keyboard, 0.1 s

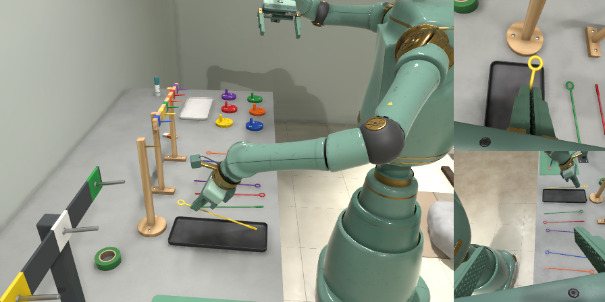R 174 276 1262, 2 62 -78, -99 -11 -12, 110. L -78 611 787, -56 80 22, 27 -7 96, 2. Camera 1508, 0 50 87, 100 0 0

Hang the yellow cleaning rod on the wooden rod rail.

L> d1 r15 w3 i2 e2 j4 x2
